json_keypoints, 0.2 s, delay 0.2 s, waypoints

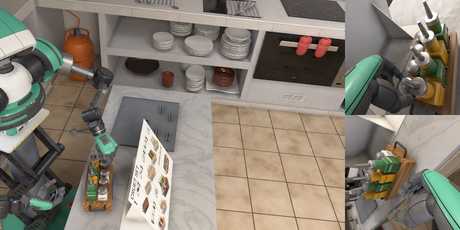R 323 -194 139, -2 100 -7, 68 -4 -74, 30, tips 15 24 125, 21 70 125, 4 69 125, -12 70 122, -28 72 109. L 426 7 115, -2 0 -100, -90 44 1, 18, tips 16 -24 124, 15 -69 126, 7 -45 65, -10 -43 57, -22 -42 52. Base. Camera 917 -818 1232, -19 73 -66, 94 32 9
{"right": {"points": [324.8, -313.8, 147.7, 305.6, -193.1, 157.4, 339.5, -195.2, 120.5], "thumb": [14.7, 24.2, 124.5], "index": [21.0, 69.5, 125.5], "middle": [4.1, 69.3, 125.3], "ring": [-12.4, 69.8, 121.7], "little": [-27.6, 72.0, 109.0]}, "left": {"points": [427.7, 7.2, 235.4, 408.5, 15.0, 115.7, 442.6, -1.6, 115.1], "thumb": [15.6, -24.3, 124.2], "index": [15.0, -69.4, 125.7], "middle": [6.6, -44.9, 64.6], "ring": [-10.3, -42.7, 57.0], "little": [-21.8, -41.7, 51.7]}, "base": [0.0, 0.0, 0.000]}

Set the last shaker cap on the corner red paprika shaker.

{"right": {"points": [325.3, -313.3, 149.0, 305.5, -192.6, 157.5, 339.4, -194.9, 120.5], "thumb": [15.1, 23.7, 124.5], "middle": [4.1, 69.2, 125.4], "ring": [-12.5, 69.8, 121.8], "little": [-27.5, 71.4, 108.9]}, "left": {"points": [428.1, 6.8, 231.6, 415.6, 11.5, 111.8, 435.9, 1.8, 111.4], "thumb": [15.7, -31.8, 122.7], "index": [15.9, -61.8, 124.1], "middle": [6.7, -44.9, 64.2], "ring": [-10.4, -42.7, 56.9], "little": [-20.8, -40.7, 52.7]}, "base": [0.1, 0.0, 0.000]}
